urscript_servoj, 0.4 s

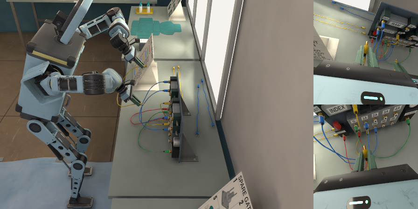R joints 137 33 -125 128 49 -67 109, 504 -145 197, 65 0 -76, -1 -100 0, 12. L joints 135 25 -98 115 69 -83 93, 521 60 330, 64 0 -76, 0 -100 0, 12. Torso joints 442. Base. Camera 582 -1502 1218, 2 80 -61, 100 -1 1
servoj([2.3840, 0.5734, -2.1881, 2.2320, 0.8485, -1.1739, 1.9003]) # right
rq_move(227) # right
servoj([2.3626, 0.4324, -1.7126, 2.0045, 1.2069, -1.4502, 1.6174]) # left
rq_move(227) # left
set_torso([0.442])
set_base([0.000, 0.000, 0.0000])

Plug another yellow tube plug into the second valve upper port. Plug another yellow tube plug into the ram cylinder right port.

servoj([2.3851, 0.5704, -2.1865, 2.2355, 0.8493, -1.1788, 1.9042]) # right
rq_move(255) # right
servoj([2.3643, 0.4368, -1.7117, 2.0113, 1.2069, -1.4512, 1.6201]) # left
rq_move(255) # left
set_base([0.035, -0.047, 0.0000])
